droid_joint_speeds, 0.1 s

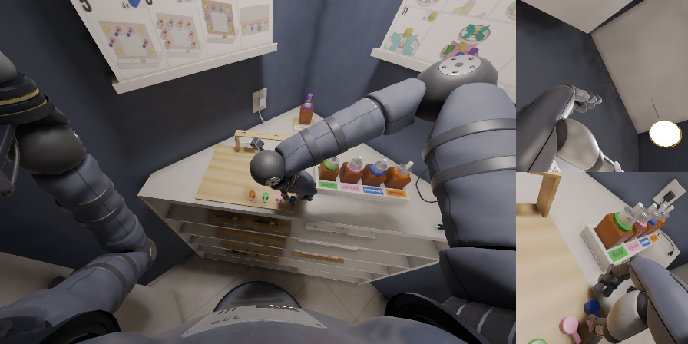R joints 104 18 -117 121 -97 100 -9, 405 -126 924, 1 0 -100, 35 -94 0, 33, tips 15 23 124, 24 71 125, 6 71 125, -10 40 66, -21 39 59. L joints 30 12 8 141 -30 1 112, 344 219 1435, 32 -63 70, 20 -68 -71, 96, tips 15 12 123, 21 -106 124, 4 -106 125, -13 -107 122, -28 -104 102. Torso joints 688. Camera 125 -3 1393, 62 -3 -78, -4 -100 0

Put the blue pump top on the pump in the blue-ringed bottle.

[-0.11, -0.03, -0.09, 0.00, -0.12, -0.06, 0.08, 0.75, 0.000, 0.000, 0.000, 0.000, 0.000, 0.000, 0.000, 0.000, 0.000, 0.000, 0.000, 0.000, 0.000, 0.000, 0.000, 0.00, 0.01, 0.01, 0.01, 0.00, 0.00, 0.00, 0.00, 0.000, 0.000, 0.000, 0.000, 0.000, 0.000, 0.000, 0.000, 0.000, 0.000, 0.000, 0.000, 0.000, 0.000, 0.000, 0.000]
